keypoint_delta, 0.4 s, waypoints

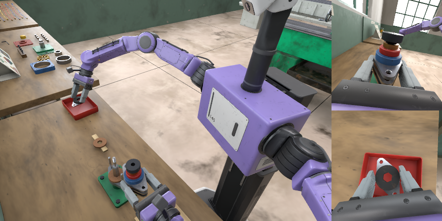R -431 647 905, -30 82 -48, -84 0 53, 58. L -64 521 345, -64 1 77, 77 0 64, 58. Base. Camera 718, 3 62 79, 100 -4 0

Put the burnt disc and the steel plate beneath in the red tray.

R499513500491499506508499495 L500498501492498493508498506 B500500500
